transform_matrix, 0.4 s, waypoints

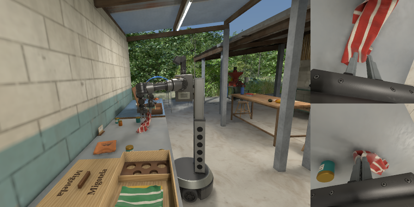R 476 -95 136, -2 38 -93, -85 48 21, 2. L 494 167 141, 4 -21 -98, -99 -16 0, 22. Base. Camera 25 1670 602, 21 -96 -19, -98 -20 -5
right matrix: -0.528 -0.849 -0.018 0.476 -0.791 0.484 0.375 -0.095 -0.310 0.212 -0.927 0.136; gripper: 0.002
left matrix: 0.155 -0.987 0.037 0.494 -0.965 -0.159 -0.210 0.167 0.213 -0.003 -0.977 0.141; gripper: 0.022
base: 0.000 0.000 0.000

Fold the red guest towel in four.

right matrix: -0.527 -0.850 -0.017 0.476 -0.791 0.483 0.375 -0.096 -0.311 0.212 -0.927 0.136
left matrix: 0.164 -0.986 0.027 0.523 -0.977 -0.166 -0.136 0.136 0.138 -0.004 -0.990 0.119; gripper: 0.016
